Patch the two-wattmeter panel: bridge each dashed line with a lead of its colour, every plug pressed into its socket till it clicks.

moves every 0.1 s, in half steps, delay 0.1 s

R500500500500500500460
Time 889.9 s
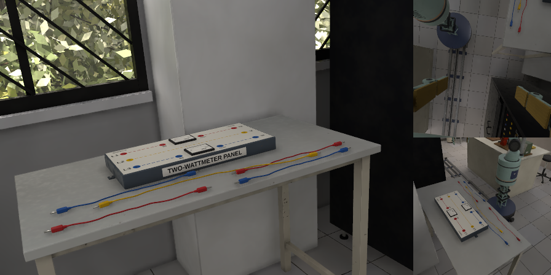C518 R700546591500600500456500590176e672384507

R489502497500502500460
R474504492497506500460
R450508483494512500460
R423512475492518500460
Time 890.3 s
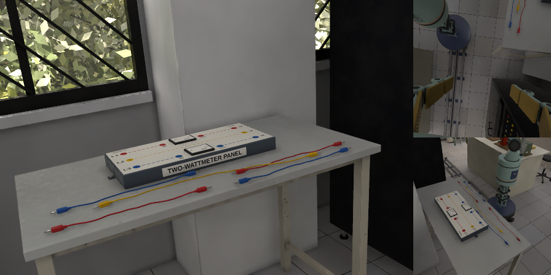C518 R697547590500600499458501591148e671384507

R400514466489524499460
R386516463486530499460
R382520461484532501460
R379520461484532503460
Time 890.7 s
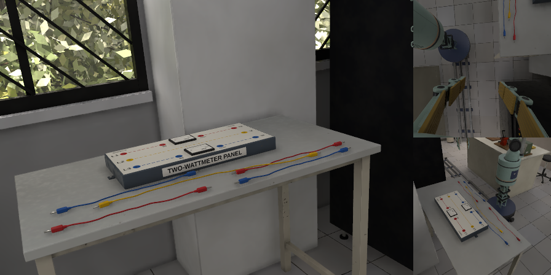C518 R675550583501600491477509597090e662383508

R378520460484534503460
R379520458484536503462
R379522458481536503500
R380520460481538503500
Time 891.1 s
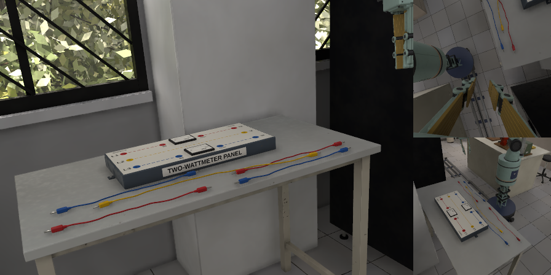C518 R653554576500598482499518598039e650384511

R379520461481540503500
R379520461481540503500
R379522461480540505500
R379522461481540506500
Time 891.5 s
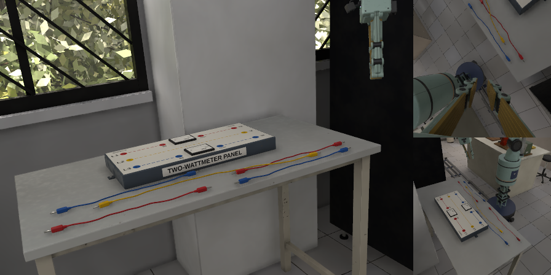C518 R624559566494595470530531590030e639387516

R380522460480542505500
R382520461480542505500
R382522464480542505500
R382522461481542503500
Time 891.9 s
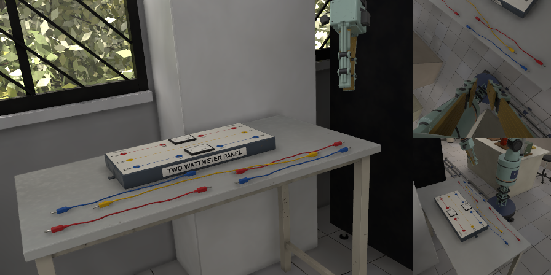C518 R598563557485591461555541573030e629391521

R382522461481542503500
R382522461480542505500
R382522464480542505500
R382522464480544502500
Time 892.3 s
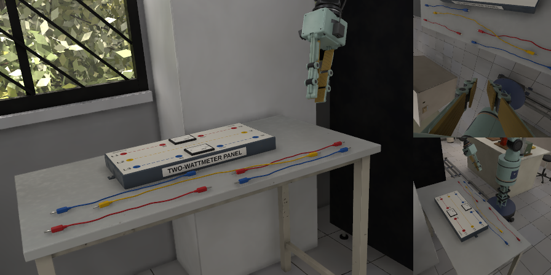C518 R573568549474585455574547548030e618396526

R380522463480544502500
R380522463481542503500
R380524462481542503500
R380524462480542502500
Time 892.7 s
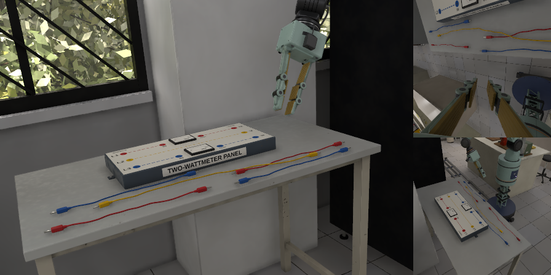C518 R551573541465581453584549521030e605402529

R379526464480540502500
R379524464480538502500
R379526464481538503500
R380526465481538503500
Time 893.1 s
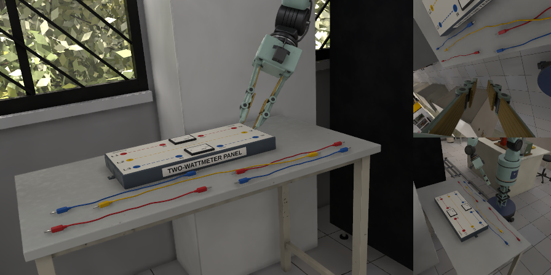C518 R522579532453574453587547486030e591408529

R380528465480538502500
R380526465482538500500
R380528465482536500500
R380528465482534500500
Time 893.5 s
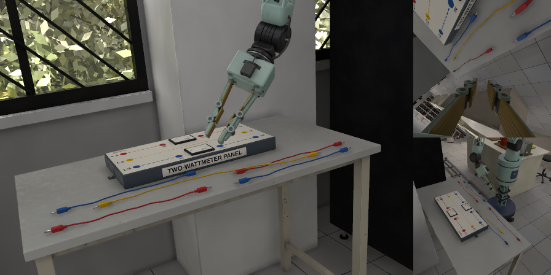C518 R497585523443569456581540458030e575415528

R380532465482534500500
R380532465483532502500
R380532465483532502500
R381534467482532500500
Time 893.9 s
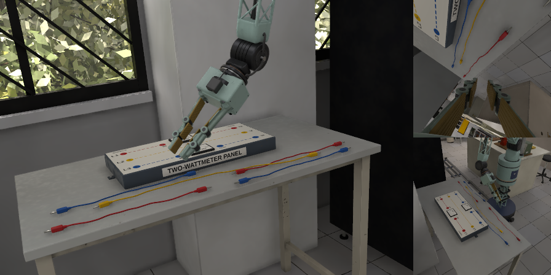C518 R471591515436565460571531437030e558424523

R381534467480530502500
R381538467480530502500
R381540467479528500500
R381540467479528500500
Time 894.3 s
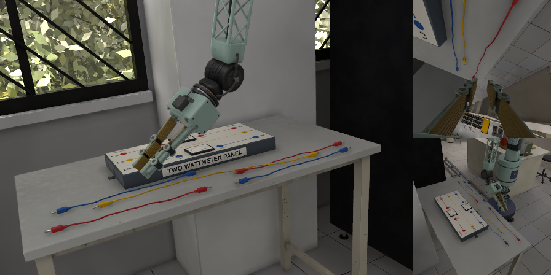C518 R446599507430561463557518420030e541435516

R388540471480528502500
R400540472480526502500
R420532477484520503500
R444524489490514504500
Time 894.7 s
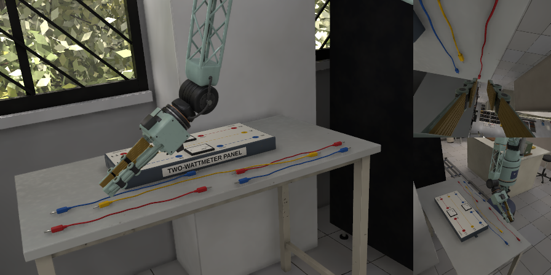C518 R424607500425557466543503410030e526448508

R469512496494510503500
hold
hold
hold
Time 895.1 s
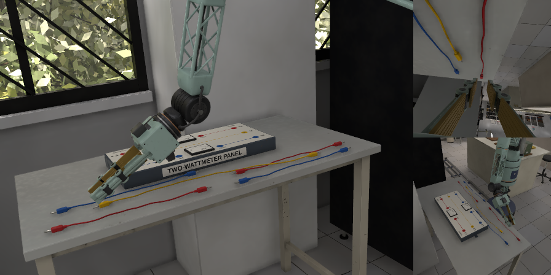C518 R418610499423555468538499408030e521454506

hold
hold
R489502497
R475506490500498503500
R456512483
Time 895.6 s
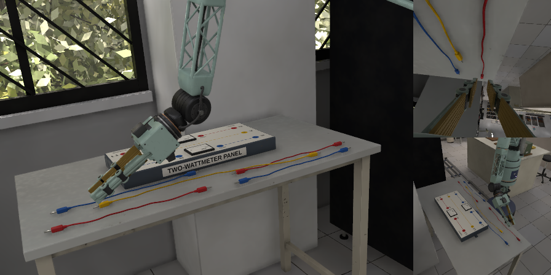C518 R418610499423555468538500407030e521454505

R442518477499498501500
R428528471500498503500
R425538471500498503500
R433542474
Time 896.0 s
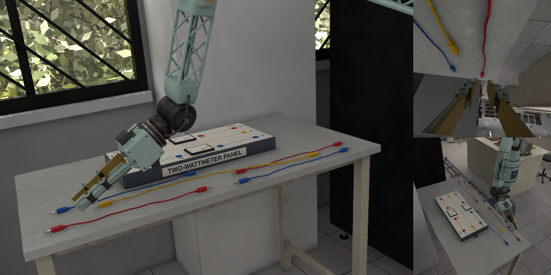C518 R406614494423554466540500409030e515461502

R450540480
R468534488
R482524492
R492512497
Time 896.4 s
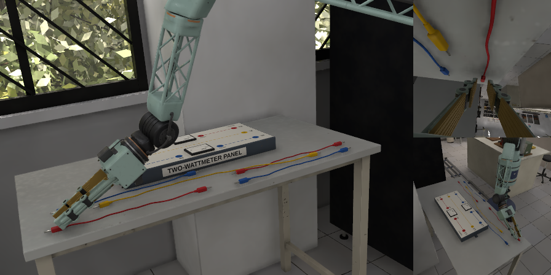C518 R395622490423553465541499409030e508472498

hold
hold
R501498501500500500470
R500500500
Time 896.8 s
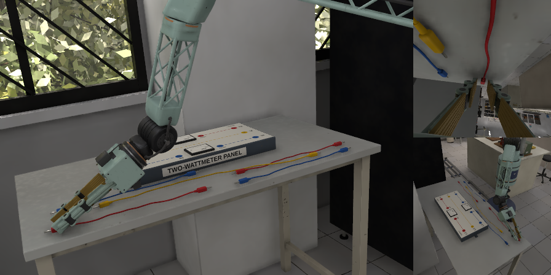C518 R393624490423553465541500409030e507474498

hold
hold
hold
hold
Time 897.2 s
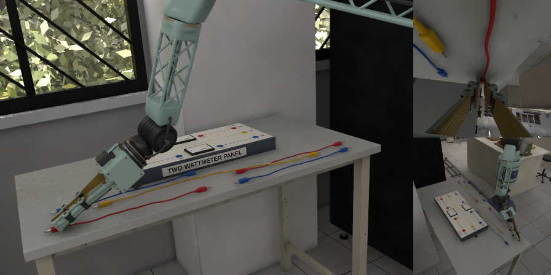C518 R393624490423553465541500409012e507474498

hold
hold
R501486504501500499500
R502470511504498499500
R505456530510494491500
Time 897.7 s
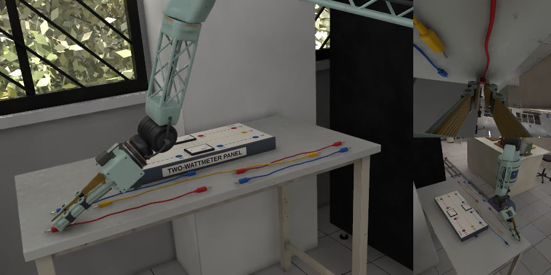C518 R393623490422553465541500409011e508473498

R509452549516490485500
R511454563521486478500
R512464567524486479500
R509474567524488479500
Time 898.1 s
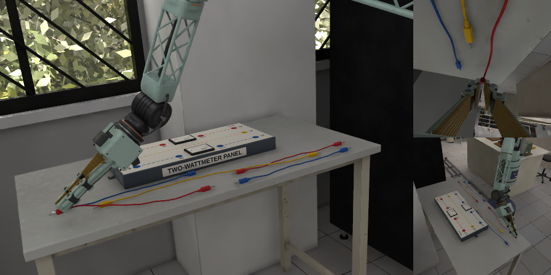C518 R395614499429563467547506412011e513462500

R509478564524488481500
R509480561524488481500
R508484560524490481500
R510486559524490481500
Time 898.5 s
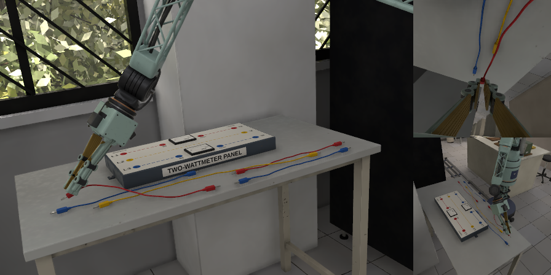C518 R398609513442577472557512419011e517457502

R510486559524488481500
R509486561525488480500
R511488563527488479500
R512488567528488477500
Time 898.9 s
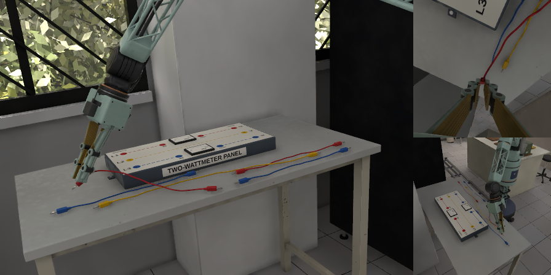C518 R400605526455587480566517427011e518456502

R513490572530486476500
R513490574530486476500
R513492574531486475500
R515492573531486475500
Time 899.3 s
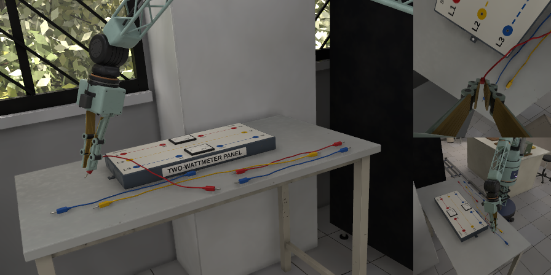C518 R402602541471596493576519438011e516459502

R515492573531484475500
R516494574532484476500
R514494576534484475500
R516494574534486475500
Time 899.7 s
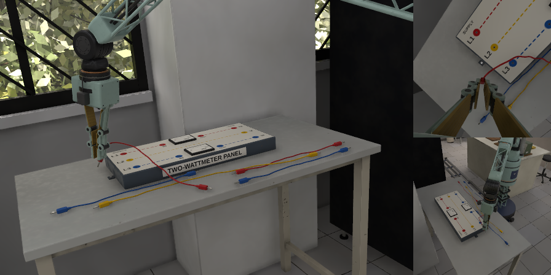C518 R405600558488599511586516451011e512467502

R516498577534486475500
R519498577531484475500
R519498577531484475500
R517502576532486476500
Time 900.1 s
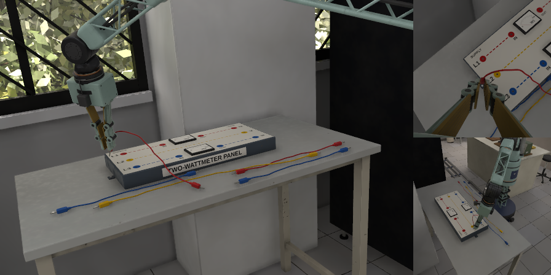C518 R409598575502595530593510464011e508478502

R515504570531486478500
R513510553525488483500
R508516536518492487500
R506522516
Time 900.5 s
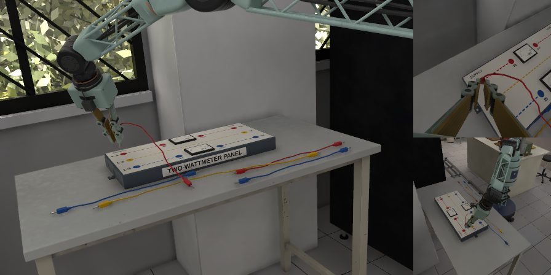C518 R412598590511587547597501474011e505489502

R503522503504498496500
hold
R499506499
hold
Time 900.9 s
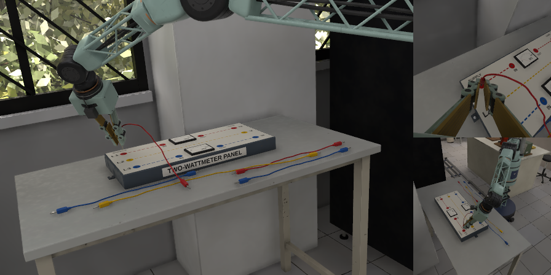C518 R413602592513584552597499476011e503493502

hold
hold
hold
R501506499
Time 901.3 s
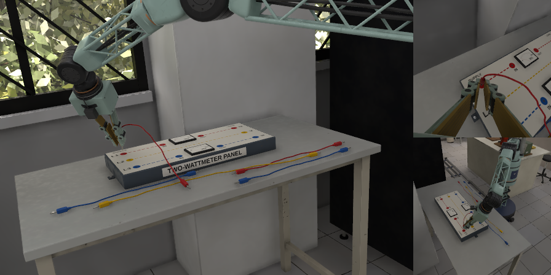C518 R413602592513585552597499476011e503493502

R501514499501500499500
R501516499
R499514499
R499512499
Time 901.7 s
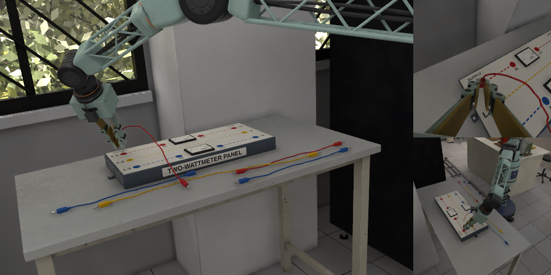C518 R413605592514584552597499476011e503494502

R500514500
R501518501
R501520499
R500516497
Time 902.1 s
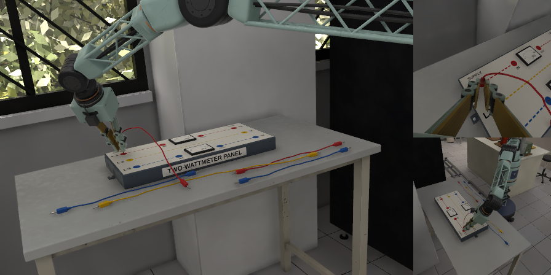C518 R413608592514584553597499476011e502496502

hold
hold
R500514500496500501500
R501526501
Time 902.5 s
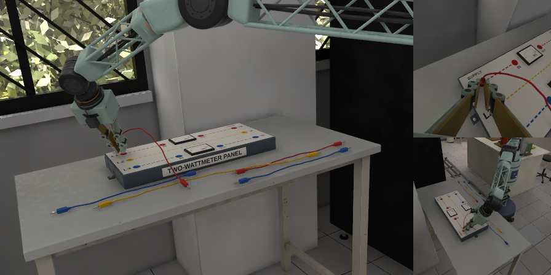C518 R413609592514584553597499476011e502497502

R501534501496500501500
R501534501496500501500
R501534501493500501500
hold
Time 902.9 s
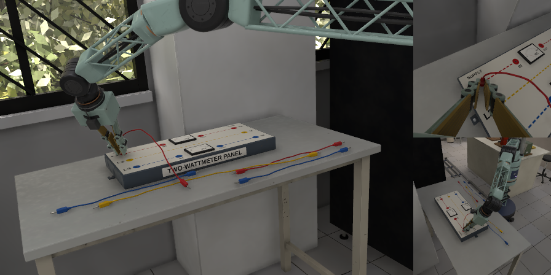C518 R413611592513584552597500476011e502499502

R501524499494500500500
R500512497497500500500
R500504497
R500498497499500499500
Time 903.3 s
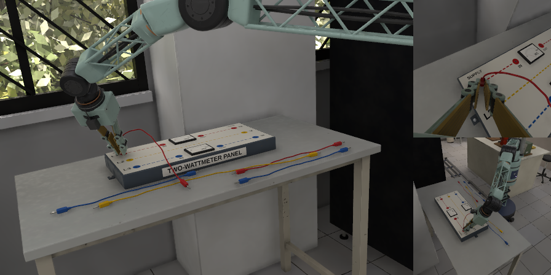C518 R413611592513584553597500476011e502498502

hold
R500496497
hold
hold
R500496497500500500518
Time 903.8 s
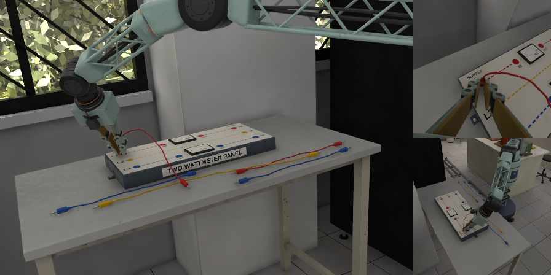C518 R413611592514584552597499476011e502498502

hold
hold
hold
hold
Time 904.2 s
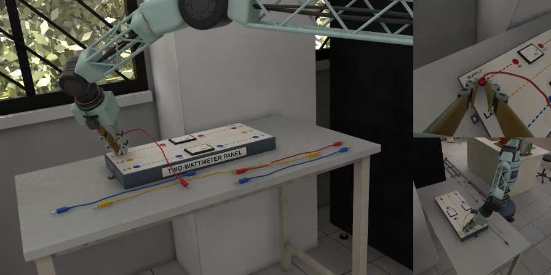C518 R413610591513584553597499476029e502497502

hold
hold
hold
R499490493
R500476482497500500500
